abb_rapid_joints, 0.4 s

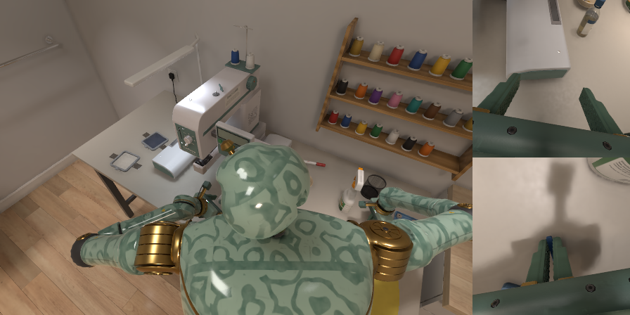R joints 68 74 -108 83 101 -53 112, 358 -519 13, 1 1 -100, 100 7 1, 7. L joints 18 61 -49 138 47 -55 -144, 356 144 162, 48 -54 -70, -74 -67 1, 84. Torso joints 382. Base. Camera -159 69 1014, 67 1 -74, 1 -100 -1
T_ROB_R: MoveAbsJ [68.1,73.9,-107.8,83.1,100.8,-52.7,111.5], vmax, fine, tool0;
T_ROB_R: g_MoveTo 7.0;
T_ROB_L: MoveAbsJ [18.2,61.0,-48.9,138.1,47.0,-55.4,-144.0], vmax, fine, tool0;
T_ROB_L: g_MoveTo 83.9;
Set_torso [382.2];
Set_base [0.0,0.0,0.0];

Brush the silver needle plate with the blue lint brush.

T_ROB_R: MoveAbsJ [68.8,74.6,-107.6,84.1,100.8,-53.6,112.0], vmax, fine, tool0;
T_ROB_R: g_MoveTo 0.3;
Set_base [-0.1,-0.2,0.0];
